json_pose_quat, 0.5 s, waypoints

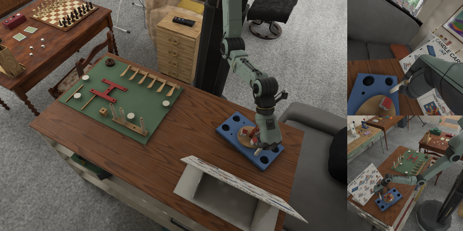R 672 396 1014, 0 1 -100, 83 56 1, 3, tips 20 40 149, 21 70 150, 9 54 75, -14 52 67. Base. Camera 1226 194 1851, -53 -20 -82, -38 92 2
{"arm": {"position": [0.672, 0.396, 1.014], "rotation": [0.004, -0.467, -0.884, -0.006], "gripper": 0.003, "thumb": [0.020, 0.040, 0.149], "index": [0.021, 0.070, 0.150], "middle": [0.009, 0.054, 0.075], "ring": [-0.014, 0.052, 0.067]}, "base": [0.000, 0.000, 0.000]}

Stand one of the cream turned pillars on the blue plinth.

{"arm": {"rotation": [0.003, -0.467, -0.884, -0.006], "gripper": 0.014, "thumb": [0.020, 0.032, 0.149], "index": [0.020, 0.079, 0.151], "middle": [0.009, 0.053, 0.081], "ring": [-0.014, 0.050, 0.072]}}
